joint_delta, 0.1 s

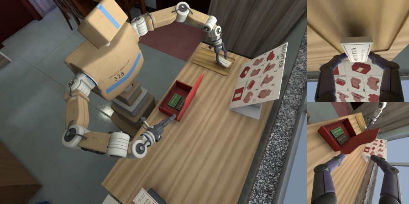R joints 105 41 -84 70 -59 49 83, 513 -156 286, 8 86 -50, 48 40 78, 66, tips 0 -41 146, 0 41 147. L joints 100 57 -120 56 -34 19 2, 581 543 54, 57 -12 -81, 19 98 0, 49, tips 0 33 145, 0 -33 146. Torso joints 412. Base. Camera 646 -367 962, -32 33 -89, 83 55 -10

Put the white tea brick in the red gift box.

Rt500500500i500500500 L570547512657421422526485t500470489i500543481 B500500500
